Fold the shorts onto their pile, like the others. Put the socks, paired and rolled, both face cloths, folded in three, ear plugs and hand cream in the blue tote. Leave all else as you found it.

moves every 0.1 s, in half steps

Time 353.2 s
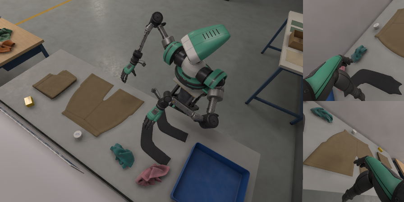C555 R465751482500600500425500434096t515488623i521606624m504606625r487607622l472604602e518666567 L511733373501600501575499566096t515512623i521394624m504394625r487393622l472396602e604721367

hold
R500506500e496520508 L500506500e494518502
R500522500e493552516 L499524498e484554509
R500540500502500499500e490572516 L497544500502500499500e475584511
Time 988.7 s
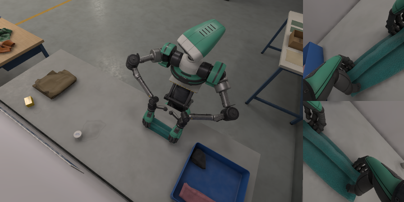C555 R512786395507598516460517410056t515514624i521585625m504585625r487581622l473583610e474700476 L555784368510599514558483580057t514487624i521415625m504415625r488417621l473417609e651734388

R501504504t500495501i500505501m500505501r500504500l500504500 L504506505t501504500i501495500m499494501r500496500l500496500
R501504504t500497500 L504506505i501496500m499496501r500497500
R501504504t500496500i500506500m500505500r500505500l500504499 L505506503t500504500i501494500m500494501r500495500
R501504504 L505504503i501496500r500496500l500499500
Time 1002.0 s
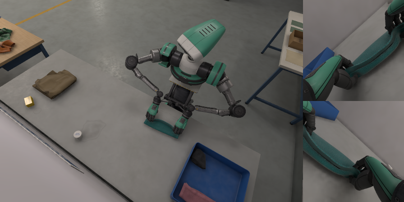C555 R517788403490597478461476411007t517540621i521561624m504562624r488560622l472562610e471708482 L562787380487598482558522579006t517460621i521440624m504438624r487440622l473439609e668737397

Rt500507498r500498500l500498500 L499506496r500502499
Ri500493499m500498500 L500506497500500500500m501503500
R499506498 Lt500493498i500507498l500501500
Rt500507498m500497500r500499500 Lr500502500
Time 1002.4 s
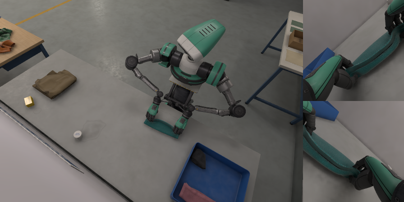C555 R517788403490597477461475411006t517540622i521560625m504561624r488559622l472560610e471708482 L562787380487597481558523578006t517460622i521440625m504439624r487442622l473441609e668737397

Rt500508497i499493497r500498500l500499500 Lt500492498i500508498
Rt500509497i499492497m500497499l500498500 Ll500501500
Ri500492498r500498500 L499504498m500504499
Lt500491497i500509497r500502500l500501500
Ll500501500
Rt500510497m500497500 Lm500504499r500502500
Ll500501500
Rr500498499l500499500
Ri499491497m500496499
Rt500511496l500499500
Rr500498500
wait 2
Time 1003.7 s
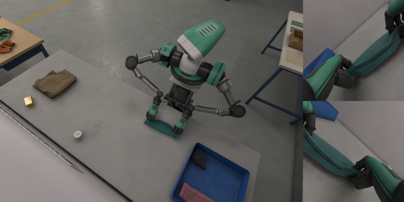C555 R517788403490597477461475411005t517540622i520560625m504560625r487556622l472557610e471708482 L562787380487597481558523578005t517460622i521440625m504440625r487444622l473443609e668737397

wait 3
R497502500l500499500 L502500499
R499496498 L500494497
R497488497 L497486497498500501500i499510497
R497480497 L496478495m500504499
